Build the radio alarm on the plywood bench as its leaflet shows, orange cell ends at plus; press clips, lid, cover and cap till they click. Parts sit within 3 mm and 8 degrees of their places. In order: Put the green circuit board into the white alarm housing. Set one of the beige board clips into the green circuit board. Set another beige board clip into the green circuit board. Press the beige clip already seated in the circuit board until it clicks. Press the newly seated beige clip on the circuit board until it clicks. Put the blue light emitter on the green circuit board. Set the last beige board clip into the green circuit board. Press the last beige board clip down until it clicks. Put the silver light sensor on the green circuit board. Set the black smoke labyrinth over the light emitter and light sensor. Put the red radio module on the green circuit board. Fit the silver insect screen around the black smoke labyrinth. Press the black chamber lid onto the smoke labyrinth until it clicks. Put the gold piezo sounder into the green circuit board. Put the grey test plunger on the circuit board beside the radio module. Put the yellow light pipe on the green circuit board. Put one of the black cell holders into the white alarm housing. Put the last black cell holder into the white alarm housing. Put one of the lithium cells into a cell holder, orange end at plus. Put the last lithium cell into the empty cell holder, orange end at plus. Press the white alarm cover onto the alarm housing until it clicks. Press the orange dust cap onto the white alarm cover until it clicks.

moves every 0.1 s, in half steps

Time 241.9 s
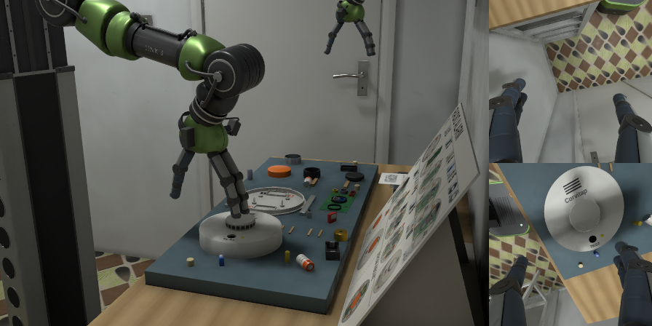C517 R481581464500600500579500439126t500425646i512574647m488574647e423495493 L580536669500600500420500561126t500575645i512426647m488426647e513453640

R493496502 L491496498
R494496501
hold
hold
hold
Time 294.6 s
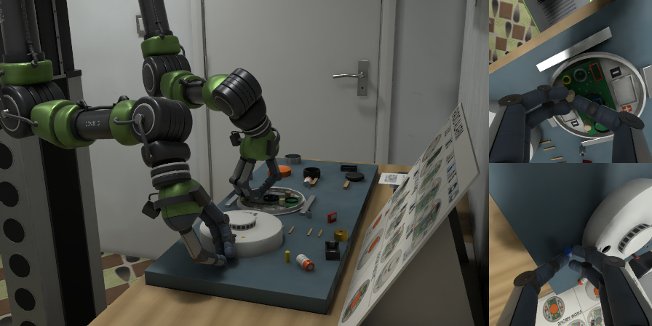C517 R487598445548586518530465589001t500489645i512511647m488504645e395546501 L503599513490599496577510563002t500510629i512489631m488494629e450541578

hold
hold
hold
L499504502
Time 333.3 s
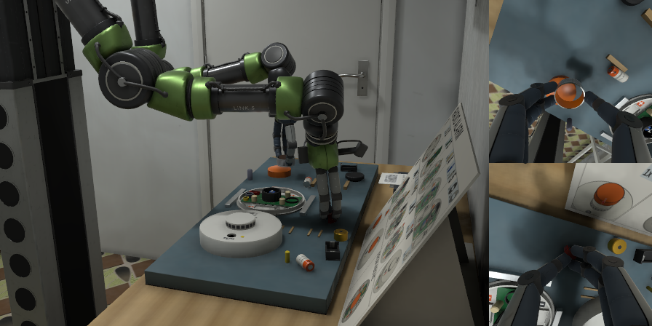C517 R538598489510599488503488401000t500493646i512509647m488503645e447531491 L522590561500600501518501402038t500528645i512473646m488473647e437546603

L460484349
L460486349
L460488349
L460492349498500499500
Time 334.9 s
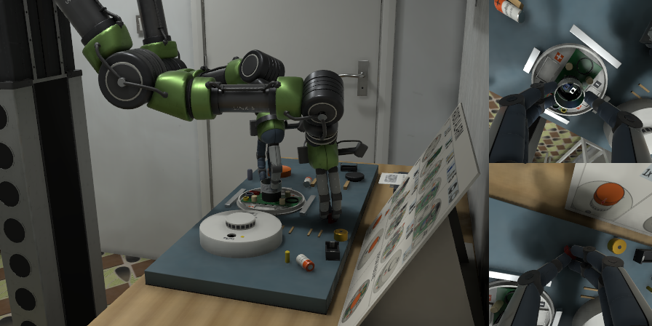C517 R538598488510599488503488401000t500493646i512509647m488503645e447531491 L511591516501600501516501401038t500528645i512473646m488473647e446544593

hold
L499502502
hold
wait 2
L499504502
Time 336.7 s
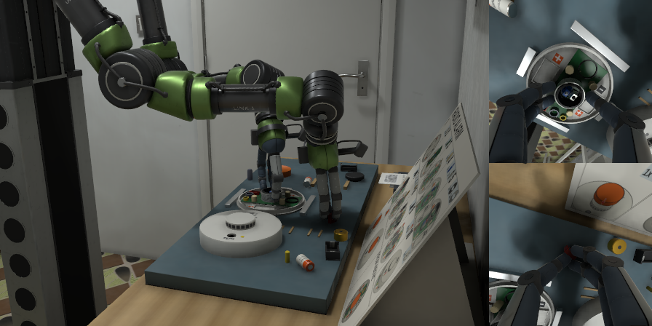C517 R538598489510599488503488401000t500493646i512509647m488503645e447531491 L511595516500600500517500401044t500531645i512470646m488469647e446544593

L505470504i500499500
L524466518
L547468535
L571476552
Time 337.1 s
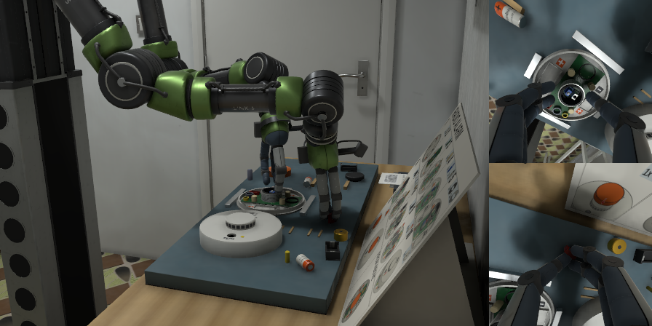C517 R538598488510599488503488401000t500493646i512509647m488503645e447531491 L514591518500600500517500401046t500532645i512469646m488469647e447544593

L591486565t500502500i500498500m500498500
L602494573
L609500578t500502500m500498500
L610504579
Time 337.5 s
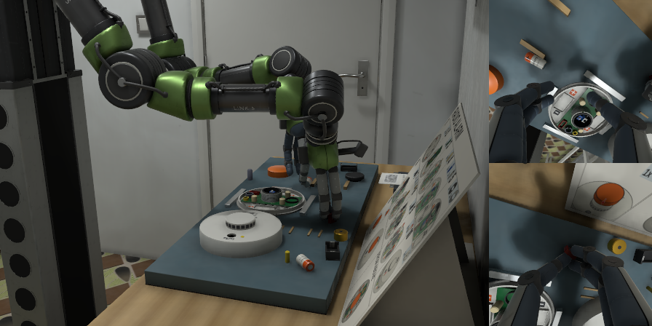C517 R538598489510599488503488401000t500493646i512509647m488503645e447531491 L529590528500600500517500401049t500534645i512468646m488468647e453543592

L609506581
L609508581501498498500
L609512581
L609516578
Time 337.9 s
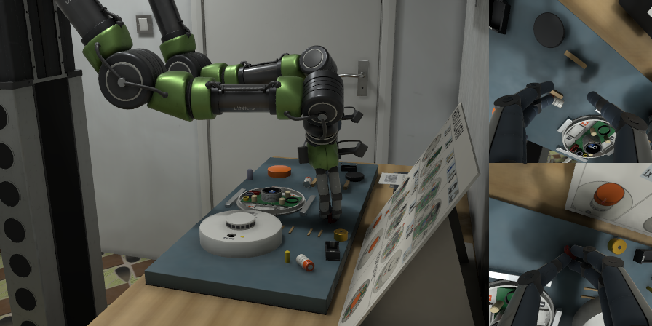C517 R538598489510599488503488401000t500493646i512509647m488503645e447531491 L544591539500600500517500402049t500534645i512467646m488467647e463540592

L604518575
L587520564
L566520549
L539514531
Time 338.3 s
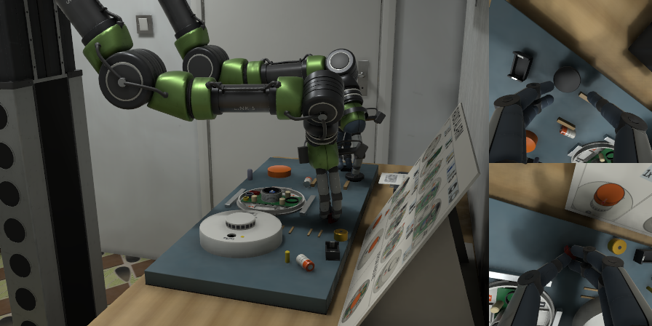C517 R538598489510599488503488401000t500493646i512509647m488503645e447531492 L561595551500600500518500402049t500534645i512467646m488467647e474536592

hold
hold
hold
hold
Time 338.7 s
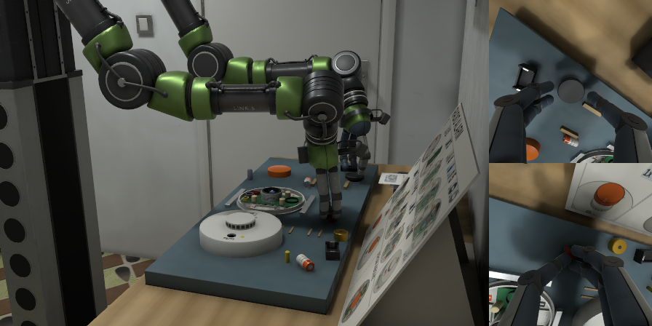C517 R538598489510599488503488401000t500493646i512509647m488503645e447531492 L564596553500600500518500402049t500534645i512467646m488467647e476535592

L500506500
L498512499
L500518497
L498518496
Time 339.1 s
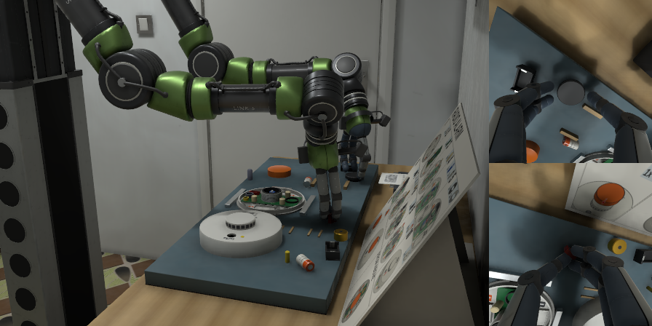C517 R538598489510599488503488401000t500493646i512509647m488503645e447531492 L564597553500600500518500402049t500534645i512467646m488467647e477535592

hold
hold
hold
Lt500496500i500504500m500504500
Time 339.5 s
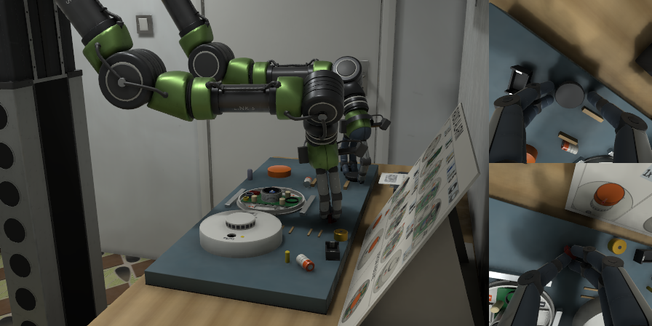C517 R538598489510599488503488401000t500493646i512509647m488503645e447531492 L564599552500600500518500402049t500534645i512467646m488467647e477535592

Lt500495500m500505500
Li500505500m500505500
Lt500495500i500505500m500505500
Lt500495500m500505500
Lt500498500i500501500m500502500
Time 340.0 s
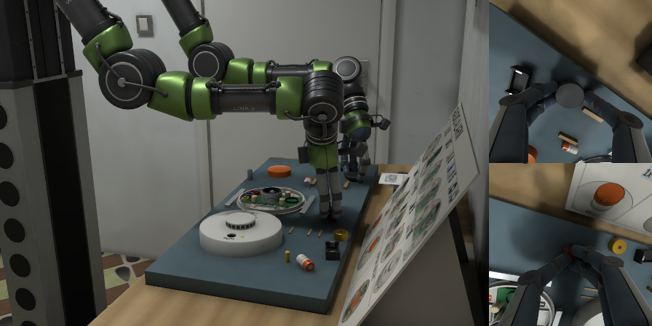C517 R538598489510599488503488401000t500493646i512509647m488503645e447531492 L564599552500600500518500402039t500529646i512473647m488472647e477535592

Lt500496499i500502500m500504499
Lt500494498i500504499m500505498
Lt500493498i500505499m500507498
hold
Li500505499
hold
